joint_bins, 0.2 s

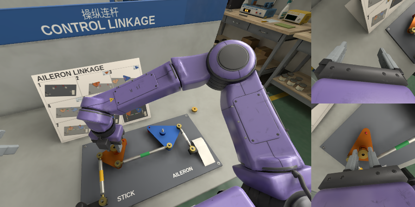R joints 123 10 67 104 96 82 84, 390 42 73, 0 0 -100, -43 -90 0, 30. L joints 136 88 57 107 -41 -89 173, 492 367 149, 32 -42 -85, -79 -61 0, 94. Torso joints 684. Base. Head -20 46. Camera 126 -28 542, 65 -24 -72, -34 -94 0

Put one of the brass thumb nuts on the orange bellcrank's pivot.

129 127 127 128 130 127 212 54 128 128 128 128 128 128 128 255 128 128 128 128 128 128
